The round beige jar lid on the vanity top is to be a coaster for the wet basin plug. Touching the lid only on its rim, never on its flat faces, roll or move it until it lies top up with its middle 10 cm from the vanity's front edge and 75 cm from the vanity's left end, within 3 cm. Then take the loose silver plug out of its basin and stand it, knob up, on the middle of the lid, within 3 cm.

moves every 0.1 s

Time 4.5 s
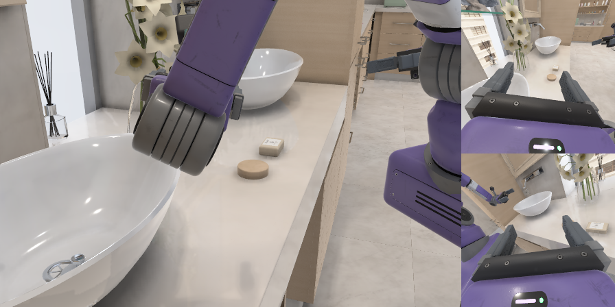C523 R588551503409507459462529588094e668485496 L488539404500507600598521499094e527473361

hold
R492504499501502498500
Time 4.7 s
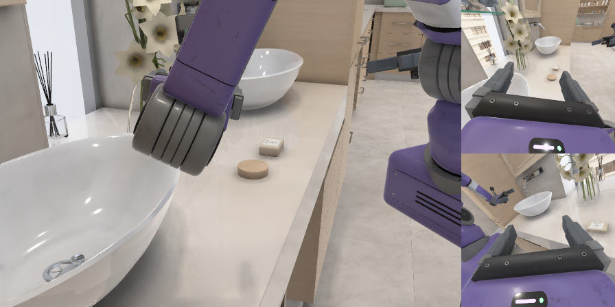C523 R587552503409507459463528588094e668485496 L488539404500507600598521499094e527473361

R480511498501504494500
R469516497502506490500
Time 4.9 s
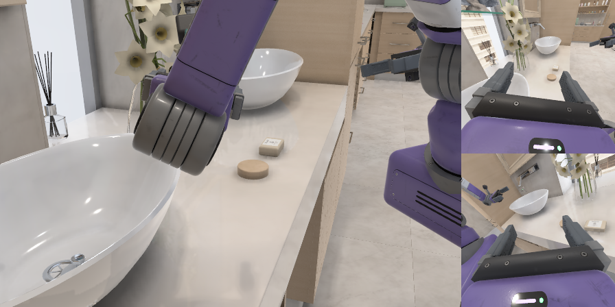C523 R582555502408513463468529590094e666484496 L488539404500507600598521499094e527473361

R462520497503508487500
R460522497503510486500
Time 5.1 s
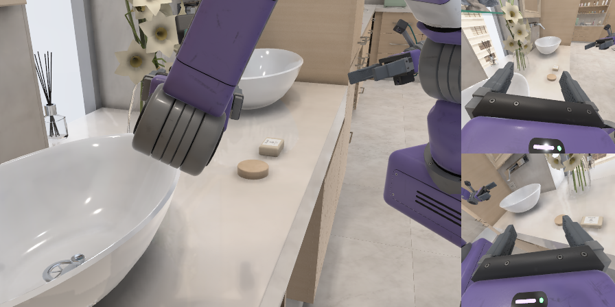C523 R573559501408523469476530592094e662483495 L488539404500507600598521499094e527473361

R460523497504510486500
R460523497504510485500
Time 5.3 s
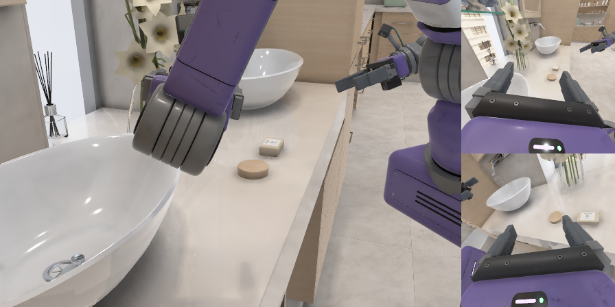C523 R564564500409533477486529595094e657483495 L488539404500507600598521499094e527473361

R460523498504510485500
R461523498503510485500
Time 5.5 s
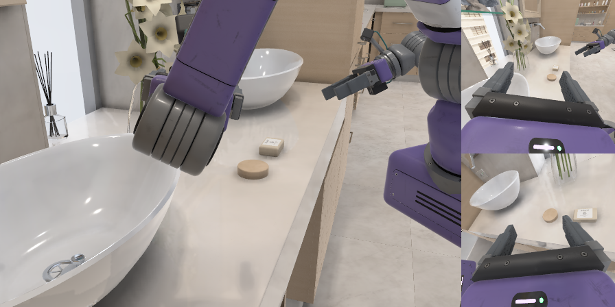C523 R556569500412544484496527596094e650482495 L488539404500507600598521499094e527473361

R461523498503510486500
R462524498504510485500
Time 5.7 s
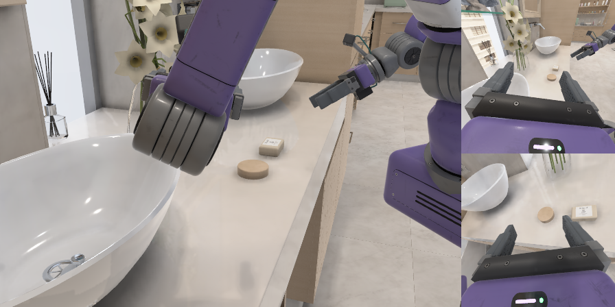C523 R547575499416553492506525597094e643483494 L488539404500507600598521499094e527473361

R462525498504510485500
R462525498504510485500
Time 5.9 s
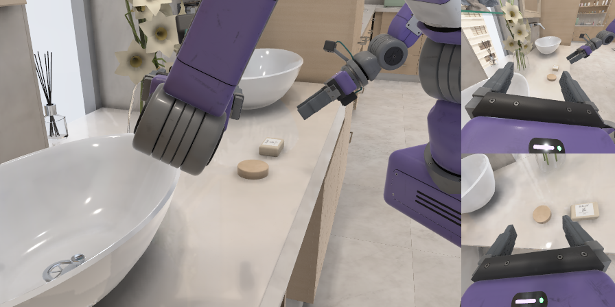C523 R539580498422563499516521597094e632484491 L488539404500507600598521499094e527473361

R463525499504510486500
R464526499504510486500
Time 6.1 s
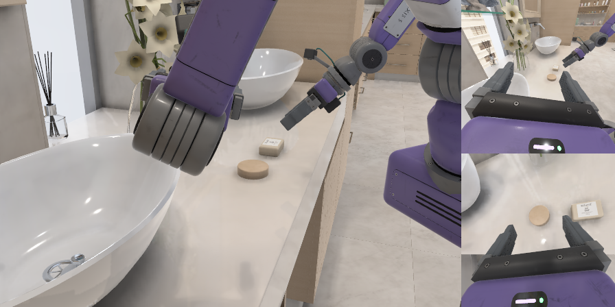C523 R531586497429571506524516596094e619484485 L488539404500507600598521499094e527473361

R465527500504510485500
R467527501504510486500
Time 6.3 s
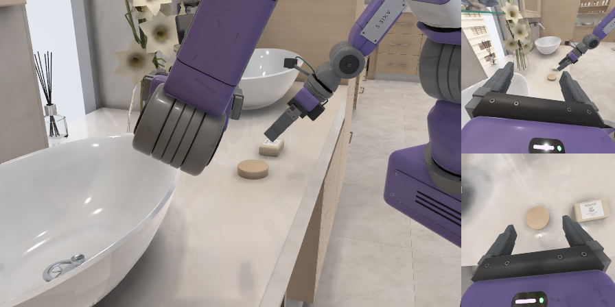C523 R524592497438578513533510594094e607487477 L488539404500507600598521499094e527473361

R470527501504509487500
R476526502504508489500
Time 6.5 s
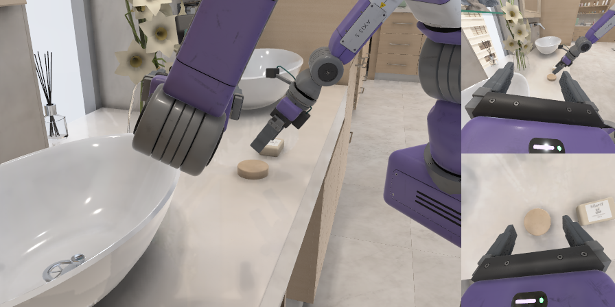C523 R518598497447583518539505592094e598492470 L488539404500507600598521499094e527473361

R481525503503506492500e475529485
R487522503502504496500e486526497
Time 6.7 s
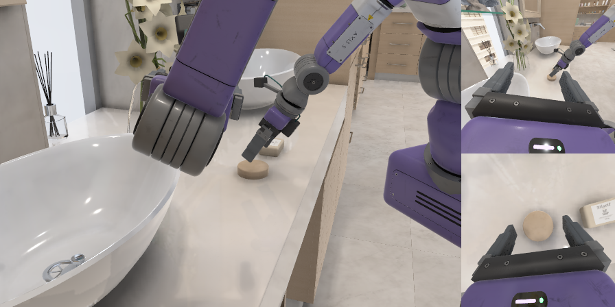C523 R514604497452585522543501590094e592499466 L488539404500507600598521499094e527473361

R493518503e492520501
R496511503e496512501
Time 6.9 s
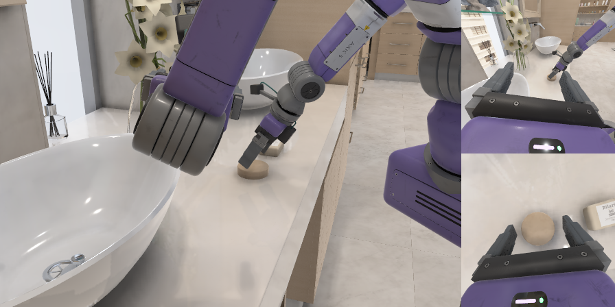C523 R513607498453585523544500590094e591503467 L488539404500507600598521499094e527473361

R498504501e498505500
Re499501500
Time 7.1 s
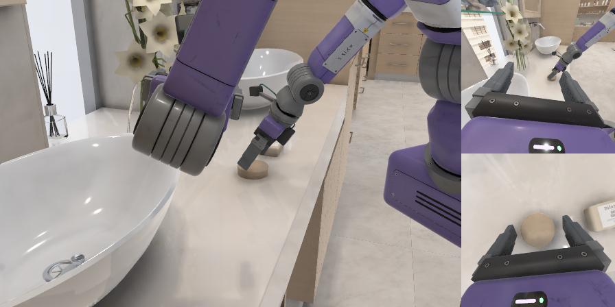C523 R513608498453585523544500590094e590505467 L488539404500507600598521499094e527473361

R500500500
hold
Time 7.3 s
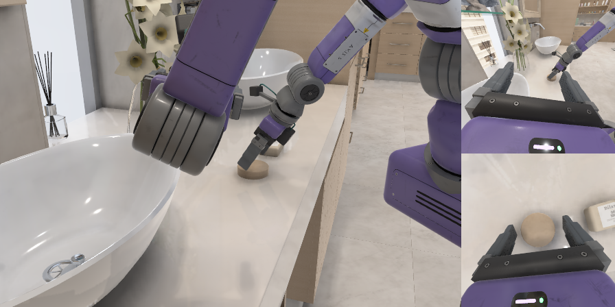C523 R513608498453585523544500590094e590504467 L488539404500507600598521499094e527473361

hold
R499504499
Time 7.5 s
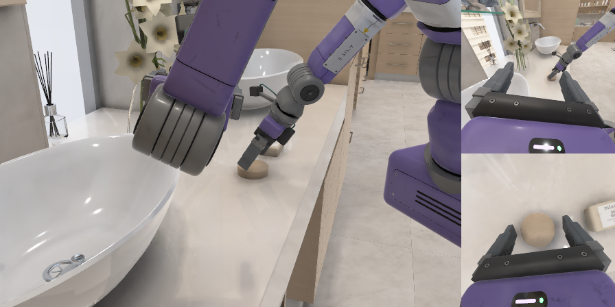C523 R513608498453585523544500590094e590505467 L488539404500507600598521499094e527473361

R498511497
R498515498
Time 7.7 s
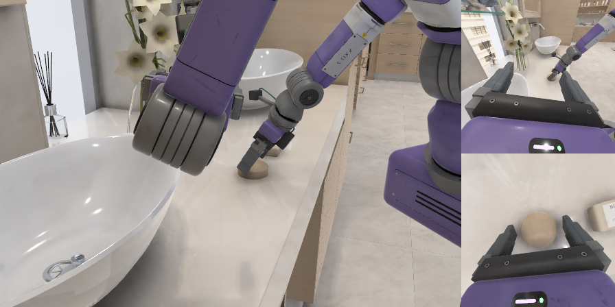C523 R512611497453585523543500590094e589506466 L488539404500507600598521499094e527473361

R498514499
R500509501
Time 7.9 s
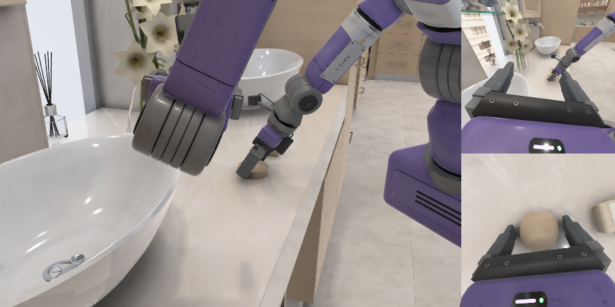C523 R512614497453585523543500590094e588509466 L488539404500507600598521499094e527473361

R500503500
hold
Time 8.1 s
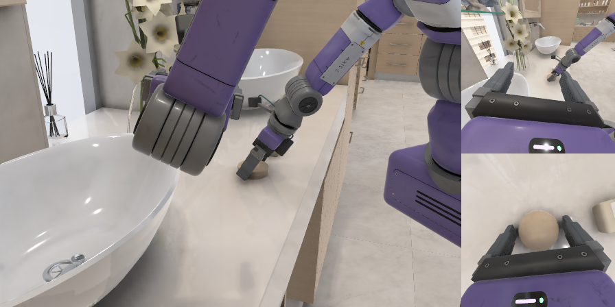C523 R512614497453585523543500590094e588510466 L488539404500507600598521499094e527473361

R500500500500500500471
R500500500
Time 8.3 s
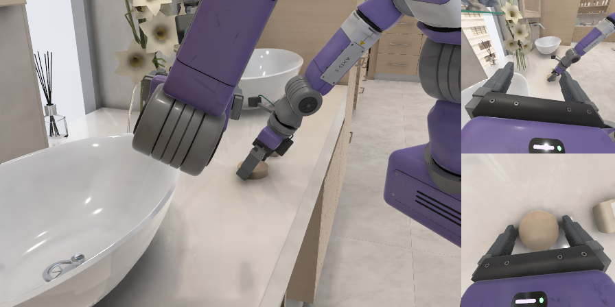C523 R512614497453585523544500590094e588510466 L488539404500507600598521499094e527473361

hold
hold
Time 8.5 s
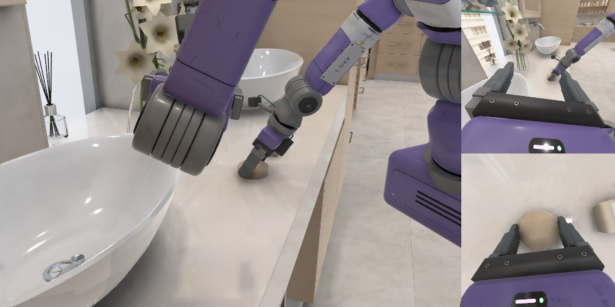C523 R512614497453585523544500590076e588510466 L488539404500507600598521499094e527473361

hold
hold
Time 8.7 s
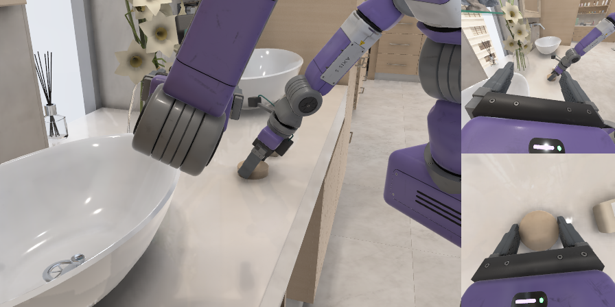C523 R512614497453585523544500590075e588510466 L488539404500507600598521499094e527473361

hold
hold
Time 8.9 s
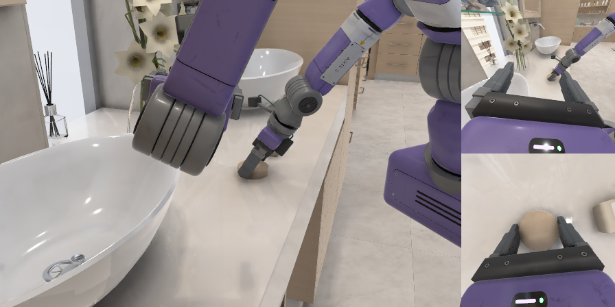C523 R512614497453585523544500590075e588510466 L488539404500507600598521499094e527473361

R500491499
R500481498
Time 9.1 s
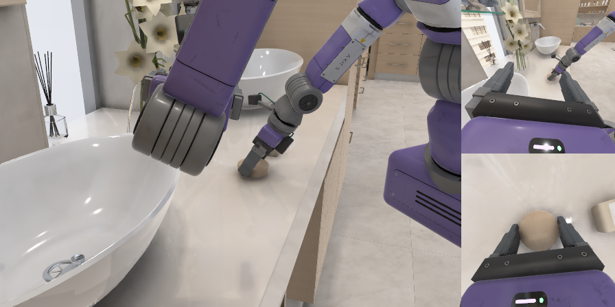C523 R512611497452585523544500590075e588508466 L488539404500507600598521499094e527473361

R500476496
R500479495
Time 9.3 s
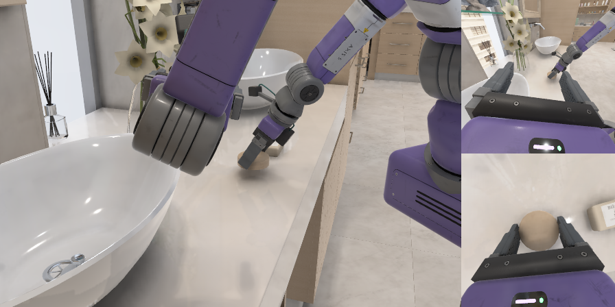C523 R512606496452585523544500590075e589504465 L488539404500507600598521499094e527473361

R499487496
R500496498
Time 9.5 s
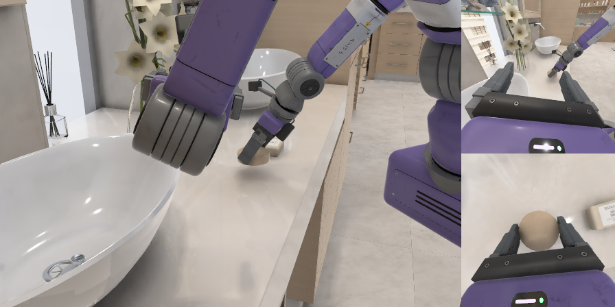C523 R512604495453585523544500590075e590502465 L488539404500507600598521499094e527473361

hold
hold
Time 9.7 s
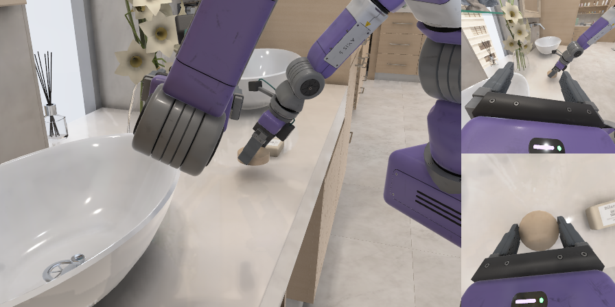C523 R512604495453585523544500590075e590501465 L488539404500507600598521499094e527473361

R499497486500498500500
R497495471500495500500
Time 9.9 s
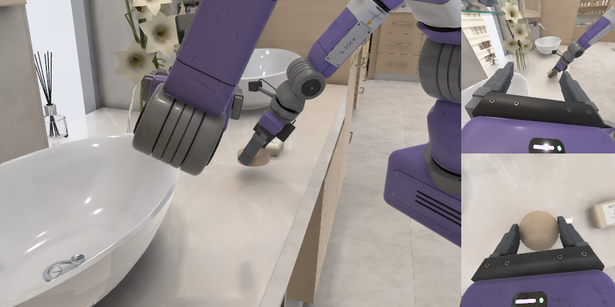C523 R512603491452585522541500591075e590500464 L488539404500507600598521499094e527473361

R497496461500493499500
R497498458500492499500
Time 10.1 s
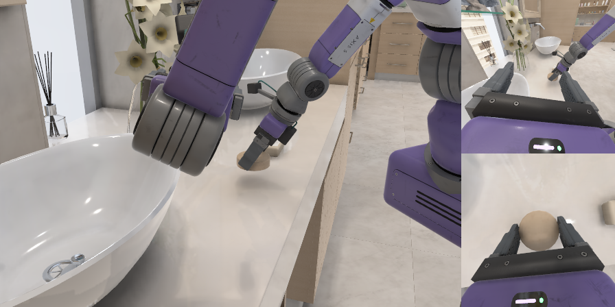C523 R511603482452585519536500593075e589498459 L488539404500507600598521499094e527473361

R497502460500492500500
R498507465500493500500
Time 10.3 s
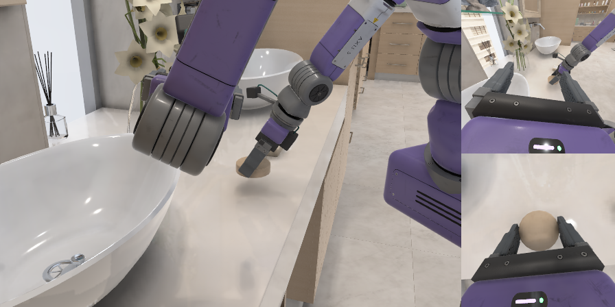C523 R511603474450585516530500595075e587496453 L488539404500507600598521499094e527473361

R499513472500494500500
R498517479500495500500
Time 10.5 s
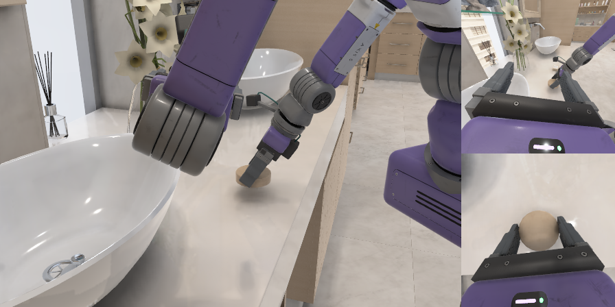C523 R511606468450585514526500596075e585497448 L488539404500507600598521499094e527473361

R499519488
R499517495
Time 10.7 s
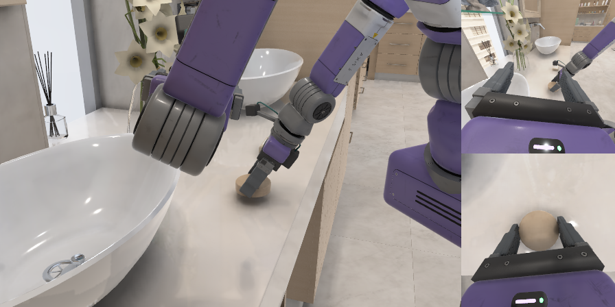C523 R510611466450585513525500597075e583500445 L488539404500507600598521499094e527473361

R500513499
R500510499
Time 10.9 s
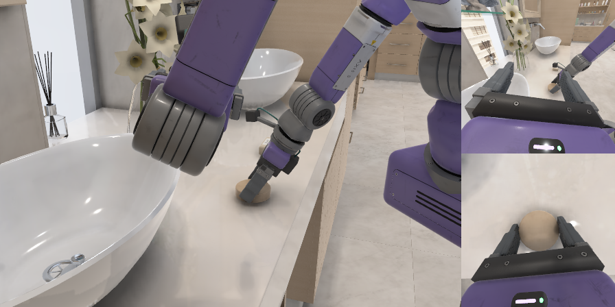C523 R510613466450585513525500597075e582502444 L488539404500507600598521499094e527473361

R500505500
hold
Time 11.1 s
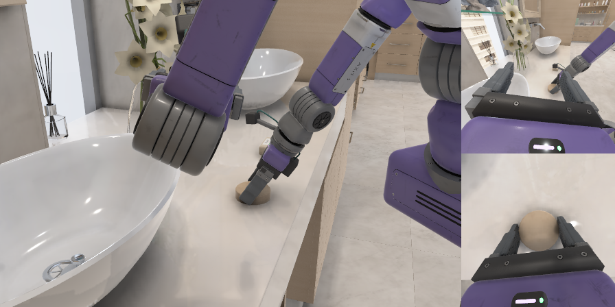C523 R510614466450585513525500597075e582503444 L488539404500507600598521499094e527473361

hold
hold
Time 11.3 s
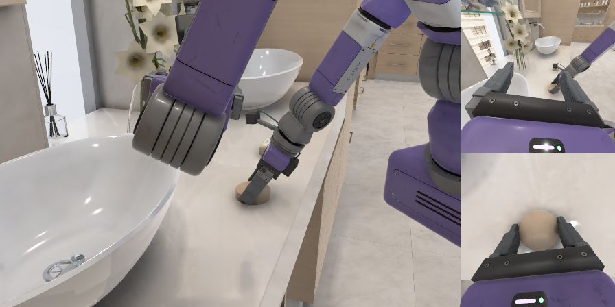C523 R510614466450585513525500597075e582503444 L488539404500507600598521499094e527473361

R500500500500500500519
hold
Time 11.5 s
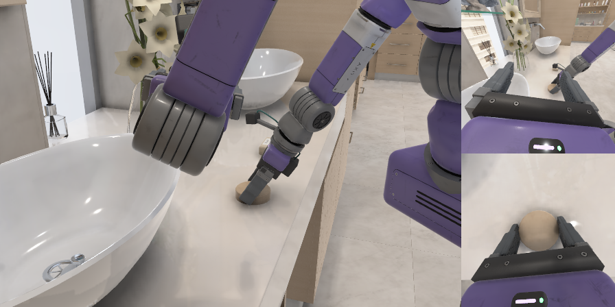C523 R510614466449585513525500597075e582503444 L488539404500507600598521499094e527473361

hold
hold
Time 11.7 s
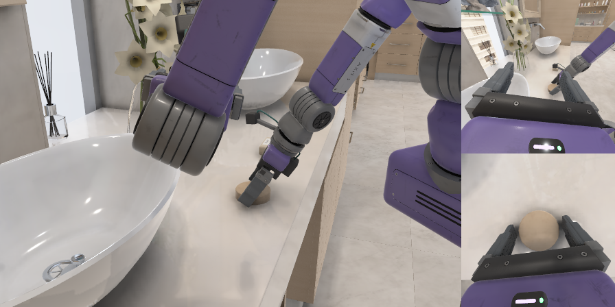C523 R510614466449585513525500597094e582503444 L488539404500507600598521499094e527473361

hold
hold
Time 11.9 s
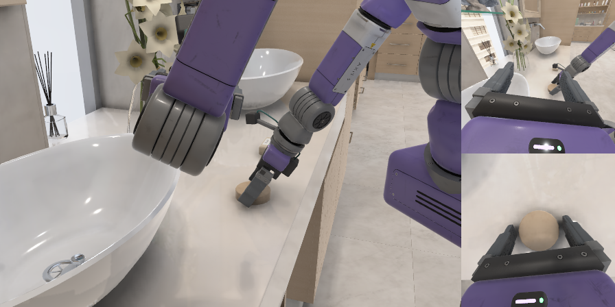C523 R510614466449585513525500597094e582503444 L488539404500507600598521499094e527473361

hold
hold
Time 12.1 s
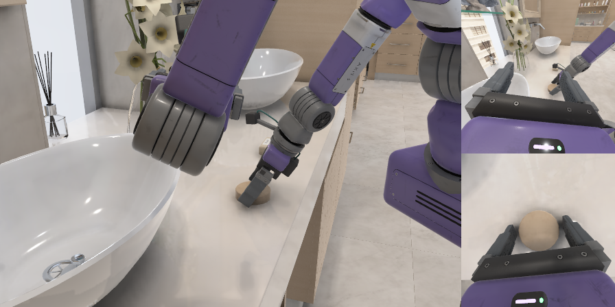C523 R510614466450585513525500597094e582503444 L488539404500507600598521499094e527473361

R501488500 L491504499498496497496
R502475499 L481508498495491494491
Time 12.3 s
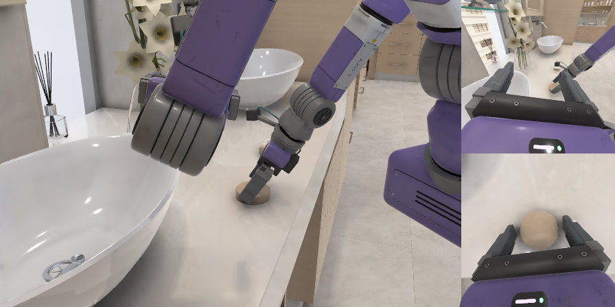C523 R511610466449585513525500597094e582502444 L486540404496509599598518502094e527473361

R505463498 L476510497493488493500
R511459500 L474511497492486492486
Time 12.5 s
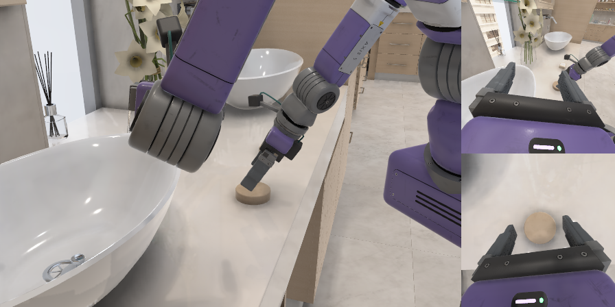C523 R512602465449585513525500597094e585495445 L480543403487515598599512511081e527473361

R520463510500502499500 L473513497491486491500
R530474522500505499500 L474514497491486490495
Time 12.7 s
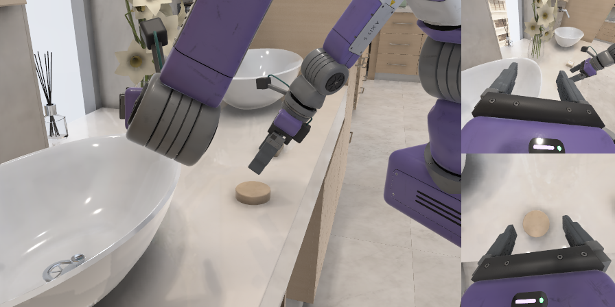C523 R517594469450585515527499596094e590487447 L474546402479523595598506521075e527472362

R534483530499506499500 L474514497491485491500
R536489533499505499500 L475515496491485491495
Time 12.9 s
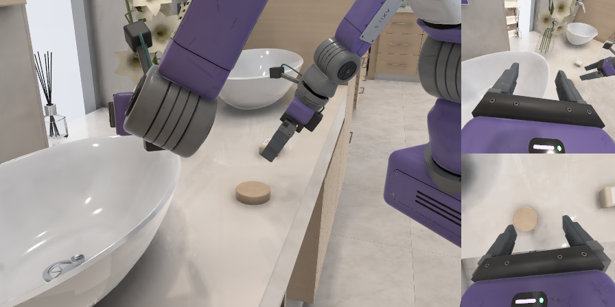C523 R525591476451586516532500595094e594482449 L469549402470530590595501531070e528471364

R537492535499505499500 L476517496491485491500
R536494535500506499500 L477518495491485491494
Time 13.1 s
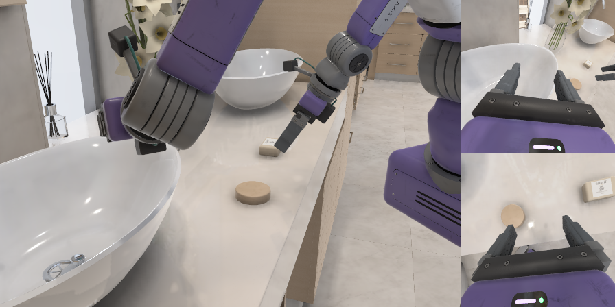C523 R533589483452586518535500594094e598478453 L463553401463538585591496542064e528470365

R535495535500506499500e522490523 L478519495492485491500
R536496535499505499500e525492528 L479520495492485491495
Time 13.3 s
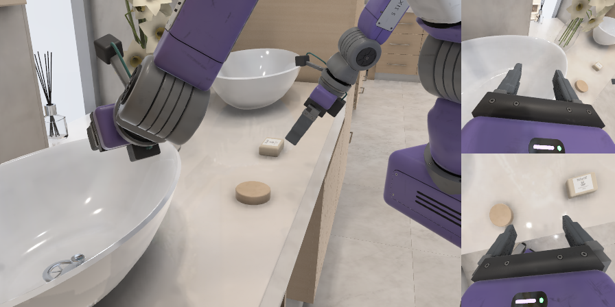C523 R540588491454586520540500592094e603476458 L459557399457546578585492552059e528470366

R536497536499505498500e524493526 L481521496491486491500
R534497534500505499500e523495523 L482521496491486491495
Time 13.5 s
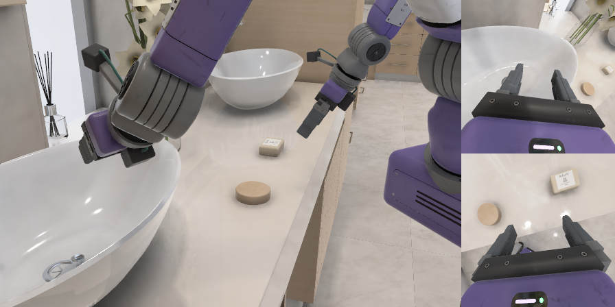C523 R548588499455587521543500590094e608474464 L454562398453554570579490561054e527470367

R530498530500505499500e523497522 L483523495491485491500
R526498527500504499500e521498519 L485525495491485491495
